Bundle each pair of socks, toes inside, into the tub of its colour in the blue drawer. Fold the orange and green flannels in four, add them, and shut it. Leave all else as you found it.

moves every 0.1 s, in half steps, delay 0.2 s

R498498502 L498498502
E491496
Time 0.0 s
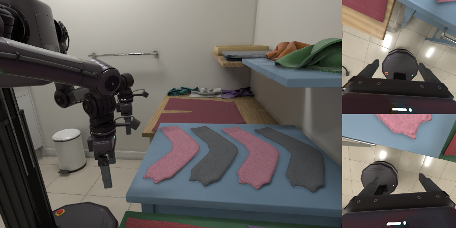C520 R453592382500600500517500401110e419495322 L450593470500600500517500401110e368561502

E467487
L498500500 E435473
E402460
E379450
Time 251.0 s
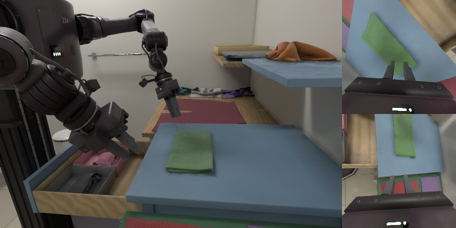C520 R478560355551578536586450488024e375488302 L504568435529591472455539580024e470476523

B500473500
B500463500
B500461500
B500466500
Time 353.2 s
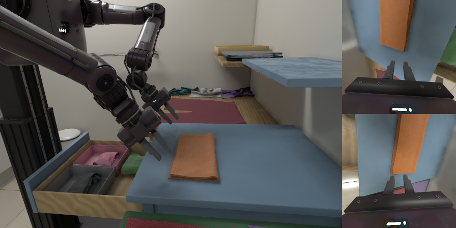C520 R495574377558581500581442513024e424478316 L502576446562578500422562510024e483473501

R495484516488482505500 L490482535492506504500e490474567
R495480524484474509500 L489474549490508505500e480476605
R500482530483474511500 L489472553488508505500e465484624
R506484532483474511500 L489474551488508507500e451490625
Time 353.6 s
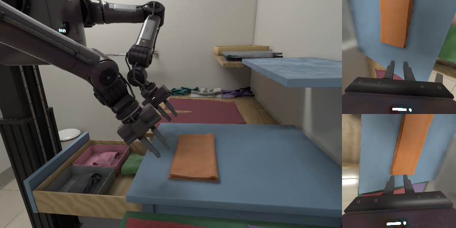C520 R494572379556583500580445524028e425477316 L501573451560580496421560510024e482471508

R508486532485472511500 L491474549488510507500e437490622
R514486533485472511500 L491474547488510505500e422498618
R516488535483474511500 L493474546488508505500e412506607
R518488539483474511500 L493478548488508505500e405510595
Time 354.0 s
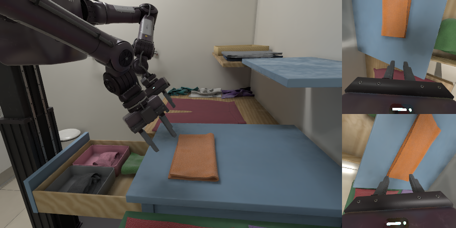C520 R496569386549587501577456547056e433474321 L499568462556581485419558510024e472468535

R520490541485472511500 L493478548488508505500e402510582
R522492541484472509500 L495478546488508505500e405508565
R522494541484474509500 L492482544488510505500e407508551
R522494541483474511500 L494482544488510505500e410508539
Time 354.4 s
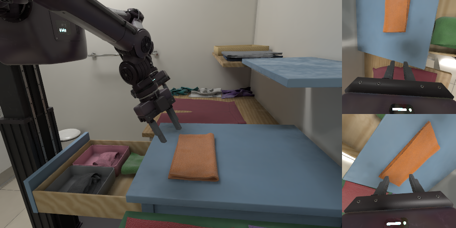C520 R501567395542591499568469567056e445472330 L498563473552582475417555509024e451470557

R522494541483472511500 L494484544490508505500
R520498541484474509500 L494488544492506504500
R518502541486478509500 L494488542492506502500
R520506543488478509500 L496488540494504502500
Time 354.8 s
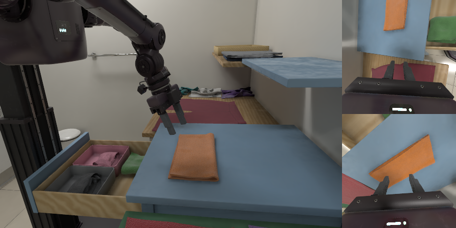C520 R506566404535594495554484583056e456470343 L497559483547581465416553510024e431471567

R521510545488478507500 L496490540494504502500
R521514545488480507500e528500573 L498490538494504502500
R521516547488480507500 L498490538496504502500
R525518551488480507500 L498492538496504502500
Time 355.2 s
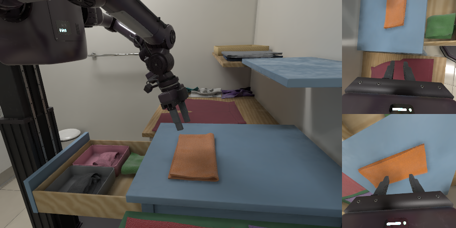C520 R511568414530595491540496592056e463470357 L497557492544580459415552511024e418471570

R525524551488480507500 L500492536494502502500
R523526551488480507500 L500496536496502504500
R523526551488480507500 L500496534496504502500
R520524543490484507500 L500496528496504502500
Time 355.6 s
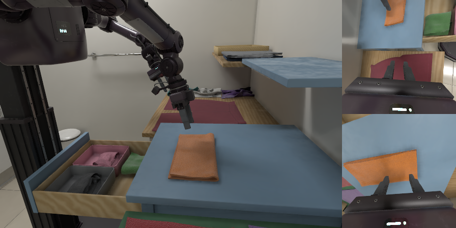C520 R517573425526596487525507597056e467472374 L497556501541579455415551511024e410471570

R514516529494490502500 L499496516
R505506514498494500500 L500496508
R500500502 L498498500
hold
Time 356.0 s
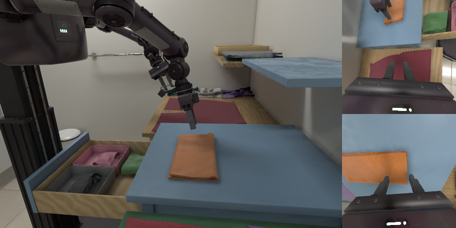C520 R521578434524596483514514598056e467477391 L498555507539579452414550511024e408471570

hold
hold
L498498500
hold
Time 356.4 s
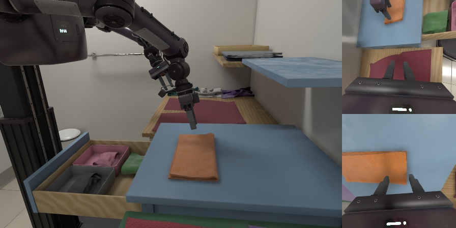C520 R521578434524596483514514598056e467477392 L498555507539579452414550512024e408471570

R496500496 L498496496
hold
hold
hold
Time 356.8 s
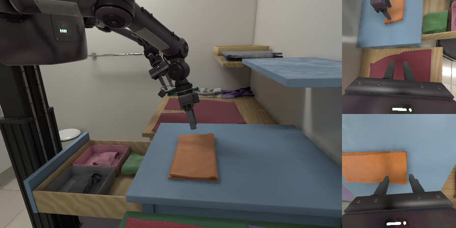C520 R521578434524596483514514598056e467477392 L498555507539579452414550511024e407471570

R498502498
R500508496
R504518496502500500500
R506524496504500500500
R506526496504500500500
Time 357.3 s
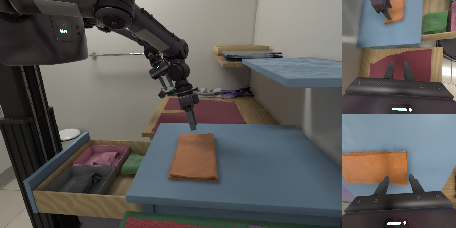C520 R521579434524596483514514598056e467478392 L498555507539579452414550511024e408471570

R504524496504500498500
R500522498e494526504
R498518498e494526508
R496516498e495520510
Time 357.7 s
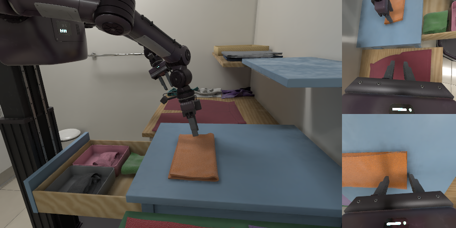C520 R523585434524596486514511598056e466481392 L498555506539579452414550511024e408471570

R498514498
R498508498
R498504498
hold
